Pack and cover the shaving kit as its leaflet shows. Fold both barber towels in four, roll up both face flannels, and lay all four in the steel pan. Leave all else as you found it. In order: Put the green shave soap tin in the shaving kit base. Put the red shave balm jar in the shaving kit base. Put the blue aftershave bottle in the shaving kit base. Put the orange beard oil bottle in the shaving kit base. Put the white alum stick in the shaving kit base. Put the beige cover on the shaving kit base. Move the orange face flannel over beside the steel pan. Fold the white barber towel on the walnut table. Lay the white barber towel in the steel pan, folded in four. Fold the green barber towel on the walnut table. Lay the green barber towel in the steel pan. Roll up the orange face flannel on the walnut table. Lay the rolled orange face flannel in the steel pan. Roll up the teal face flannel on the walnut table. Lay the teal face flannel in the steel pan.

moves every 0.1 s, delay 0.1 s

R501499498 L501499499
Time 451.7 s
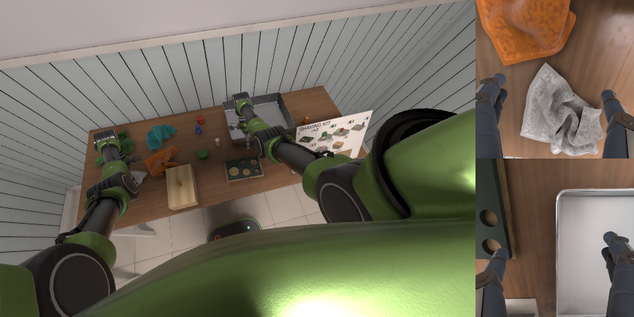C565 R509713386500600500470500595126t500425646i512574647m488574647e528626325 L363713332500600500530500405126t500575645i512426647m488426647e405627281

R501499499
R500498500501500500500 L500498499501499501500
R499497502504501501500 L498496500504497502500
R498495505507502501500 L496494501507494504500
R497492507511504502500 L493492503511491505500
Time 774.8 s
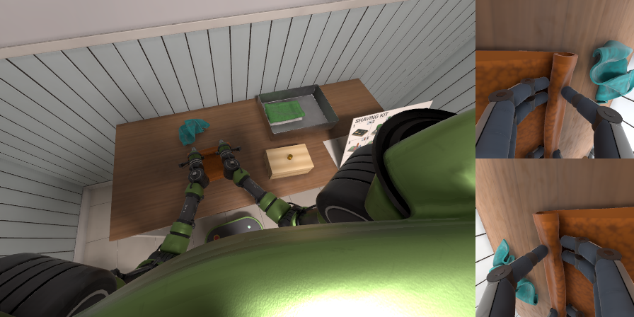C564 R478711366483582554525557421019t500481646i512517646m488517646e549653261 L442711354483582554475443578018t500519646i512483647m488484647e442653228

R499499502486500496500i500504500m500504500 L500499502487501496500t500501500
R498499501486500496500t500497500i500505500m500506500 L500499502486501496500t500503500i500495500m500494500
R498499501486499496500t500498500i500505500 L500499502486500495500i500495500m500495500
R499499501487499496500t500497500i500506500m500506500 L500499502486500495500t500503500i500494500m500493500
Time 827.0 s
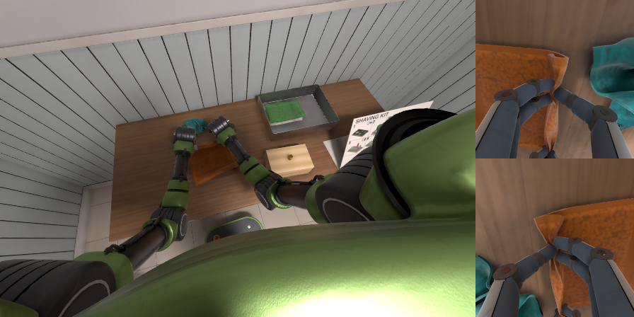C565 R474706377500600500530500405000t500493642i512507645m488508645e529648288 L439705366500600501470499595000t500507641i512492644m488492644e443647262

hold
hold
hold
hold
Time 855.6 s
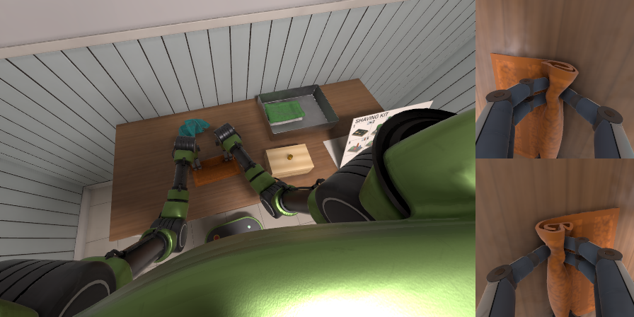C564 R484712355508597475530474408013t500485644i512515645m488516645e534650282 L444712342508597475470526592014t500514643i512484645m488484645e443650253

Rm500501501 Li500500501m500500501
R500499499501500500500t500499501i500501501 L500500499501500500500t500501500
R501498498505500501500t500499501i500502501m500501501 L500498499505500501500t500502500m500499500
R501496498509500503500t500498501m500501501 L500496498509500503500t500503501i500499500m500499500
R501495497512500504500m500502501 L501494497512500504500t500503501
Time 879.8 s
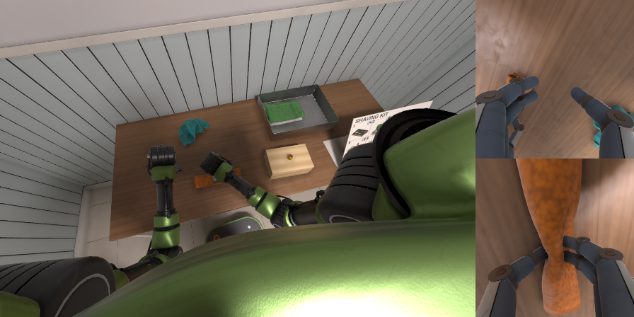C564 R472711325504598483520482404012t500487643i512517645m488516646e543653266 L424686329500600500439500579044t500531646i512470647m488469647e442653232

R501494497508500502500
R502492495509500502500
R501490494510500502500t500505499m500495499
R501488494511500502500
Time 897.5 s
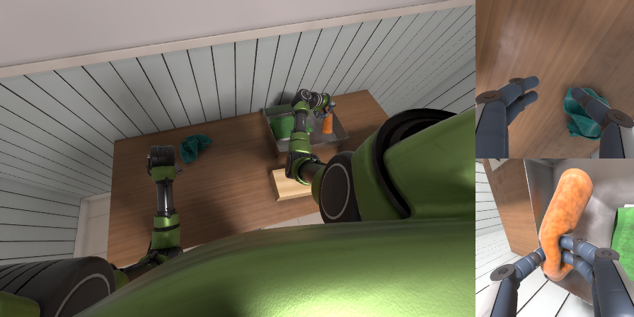C564 R618680404562577514425564483009t500487645i512513645m488513646e555641308 L424686329500600500439500579044t500531646i512470647m488469647e442653231

R497491498504500481500
R498490499504500481500
R498491499504500481500
R498491499504500483500
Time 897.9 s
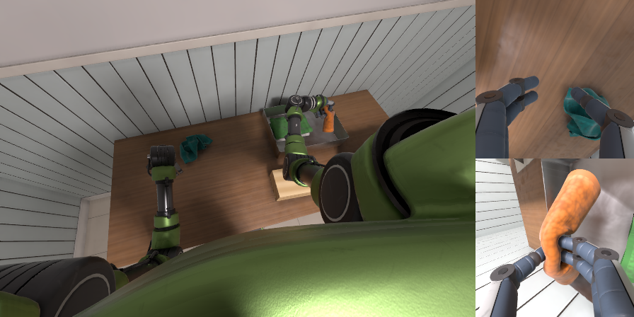C564 R618678404575564517438577486009t500487645i512513645m488513646e553642308 L424686329500600500439500579044t500531646i512470647m488469647e442653231

R498492499504500485500
R498494498503500489500
R499496498502500493500
hold
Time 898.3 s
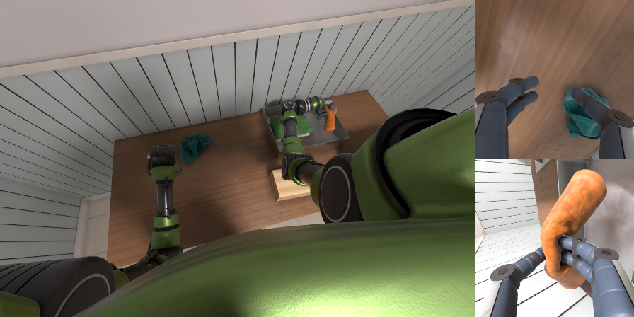C564 R618675404585549519452587489009t500487645i512513645m488513646e552641308 L424686328500600500439500579044t500531646i512470647m488469647e442653231

R499498499501500498500
hold
hold
hold
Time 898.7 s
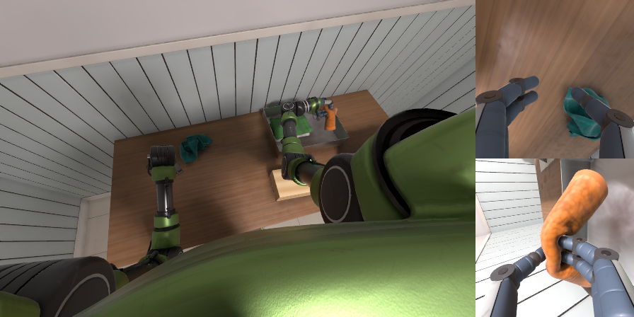C564 R617675404586547520454588490009t500487645i512513645m488513646e552641309 L424686328500600500439500579044t500531646i512470647m488469647e442653231

hold
hold
hold
hold
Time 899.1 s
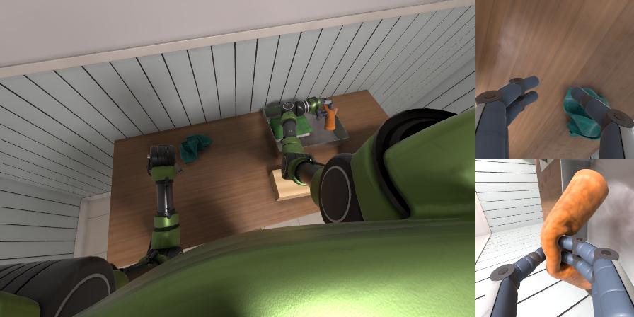C564 R617675404586547520454588490009t500487645i512513645m488513646e552641309 L424686328500600500439500579044t500531646i512470647m488469647e442653231

hold
hold
hold
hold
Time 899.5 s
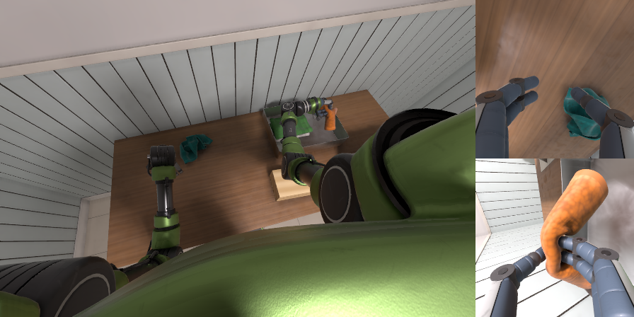C564 R617675404586547520454588490009t500487645i512513645m488513646e552641309 L424686328500600500439500579044t500531646i512470647m488469647e442653231

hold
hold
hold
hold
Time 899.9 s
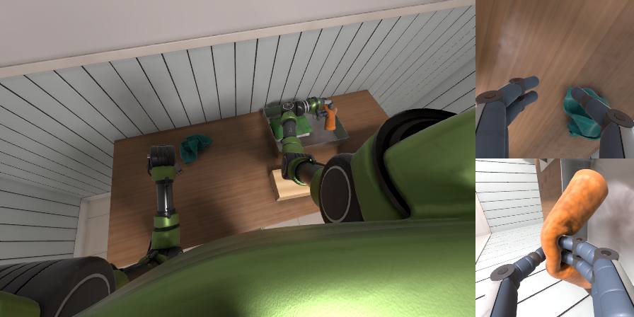C564 R617675404586547520454588490009t500487645i512513645m488513646e552641309 L424686329500600500439500579044t500531646i512470647m488469647e442653231

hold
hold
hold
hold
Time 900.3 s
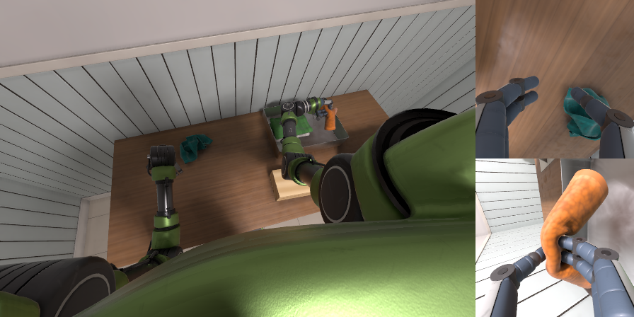C564 R617675404586547520454588490009t500487645i512513645m488513646e552641309 L424686329500600500439500579044t500531646i512470647m488469647e442653231

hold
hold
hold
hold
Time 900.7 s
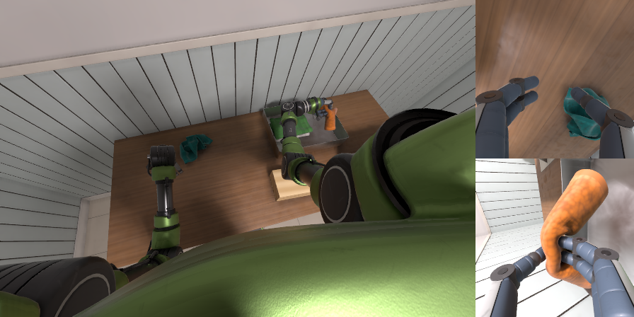C564 R617675404586547520454588490009t500487645i512513645m488513646e552641309 L424686328500600500439500579044t500531646i512470647m488469647e442653231

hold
R501499498
R502500499
R504502499500500501500
R507505500500500502500
R510507501
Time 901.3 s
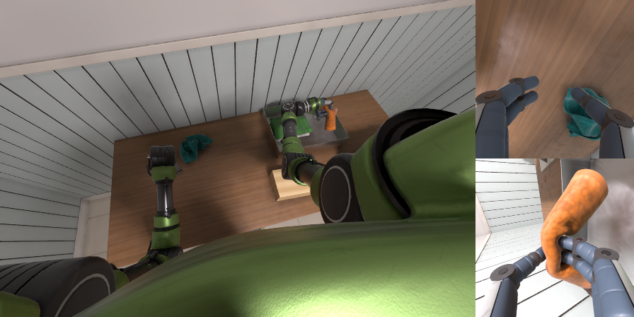C564 R618675404586547520454588490009t500487645i512513645m488513646e552641309 L424686329500600500439500579044t500531646i512470647m488469647e442653231

R513509502499500503500
R514510502499500503500
R515512502499500504500
R514513502499500504500
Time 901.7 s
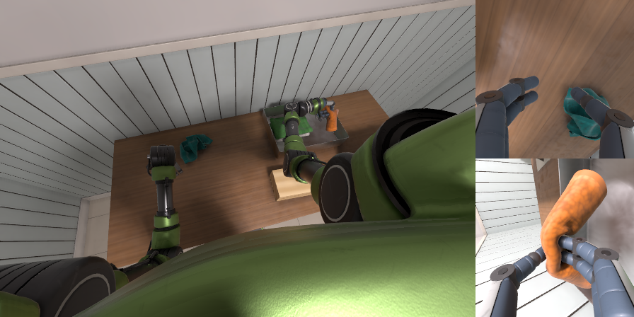C564 R622679405584550519451587489009t500487645i512513645m488513646e555639311 L424686328500600500439500579044t500531646i512470647m488469647e442653231

R513513502500500504500
R510515501499500504500
R508516501499500505500
R506516500499500505500
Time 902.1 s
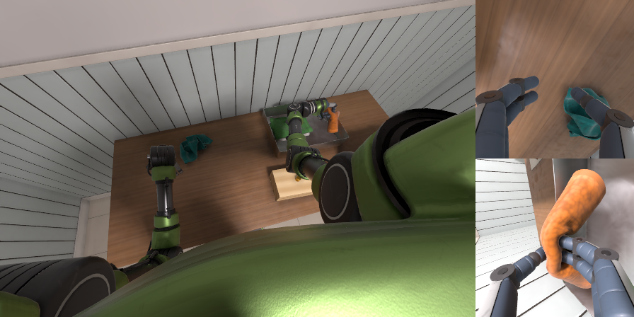C564 R626683406582553519448585488009t500487645i512513645m488513646e556637314 L424686328500600500439500579044t500531646i512470647m488469647e442653231

R505516499499500505500
R504516499499500505500
R502515499499500505500
R501514499499500505500
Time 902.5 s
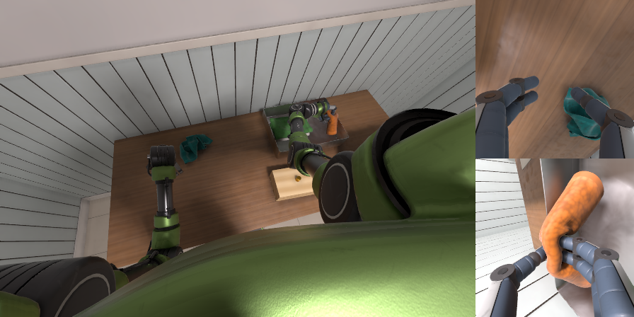C564 R628689406579558518443581487009t500487645i512513646m488513646e558635316 L424686328500600500439500579044t500531646i512470647m488469647e442653231

R500514499499500504500
R500513499499500504500
R500513499500500504500
R500512499500500504500m500495498
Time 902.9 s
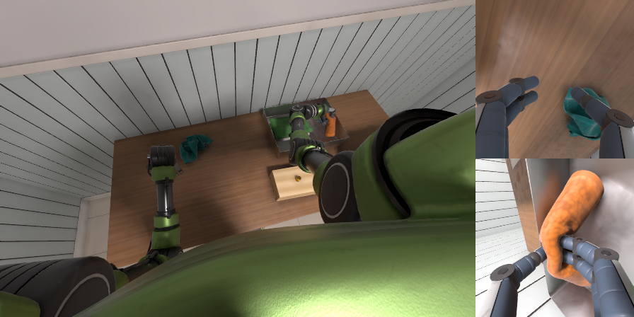C564 R628694407577562517440579486009t500487645i512513646m488513646e559633319 L424686328500600500439500579044t500531646i512470647m488469647e442653231

R500510498499500504500
R500506499
hold
R499501499
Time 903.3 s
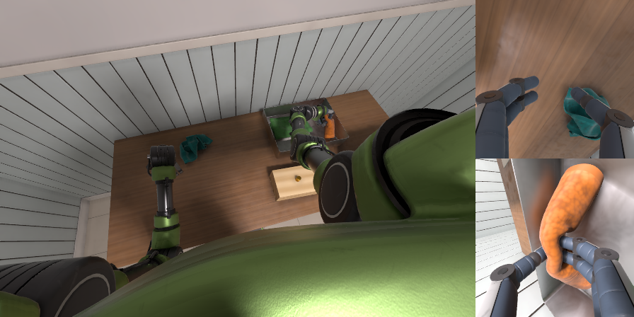C564 R628698407574565517436576485009t500487644i512513646m488513646e560631322 L424686328500600500439500579044t500531646i512470647m488469647e442653231

R499500498
hold
hold
hold
R500499498500500501500
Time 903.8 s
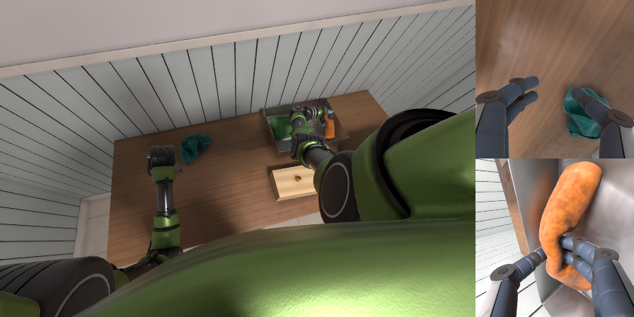C564 R628698407574566516436575485009t500487644i512513646m488513646e560631322 L424686328500600500439500579044t500531646i512470647m488469647e442653231

R500500499500500504500
R501502499499500506500
R501504499498500508500
R501505498498500510500
